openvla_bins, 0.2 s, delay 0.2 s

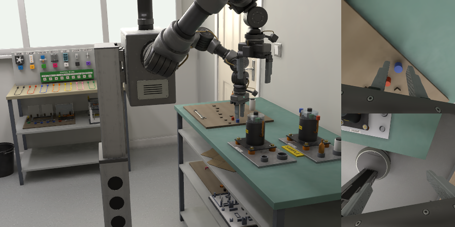R 293 -127 1396, 3 96 28, 64 19 -74, 110. L 373 11 2138, 3 96 28, -70 22 -68, 34. Base. Camera 666, -3 -96 -28

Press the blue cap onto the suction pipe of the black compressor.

128 128 128 128 128 128 255 125 131 130 128 141 132 79 128 128 128
